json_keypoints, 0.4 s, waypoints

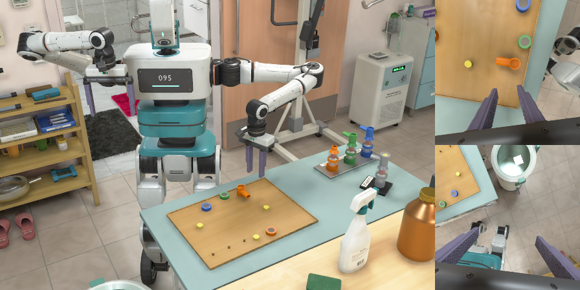R 321 -160 361, 0 0 -100, 1 -100 0, 128. L 280 338 94, -1 0 -100, -61 -79 0, 44. Base. Camera 1713 281 1030, -87 -5 -50, -5 100 -2
{"right": {"points": [320.5, -160.2, 480.7, 320.0, -86.1, 360.8, 321.4, -234.0, 360.6]}, "left": {"points": [280.5, 338.0, 214.1, 260.1, 313.3, 94.2, 299.2, 363.6, 94.1]}, "base": [0.0, 0.0, 0.000]}

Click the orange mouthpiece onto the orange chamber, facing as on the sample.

{"right": {"points": [320.5, -160.4, 480.7, 319.8, -86.1, 360.9, 321.3, -234.0, 360.5]}, "left": {"points": [307.6, 283.4, 196.5, 280.7, 265.8, 76.6, 333.5, 301.5, 76.5]}}
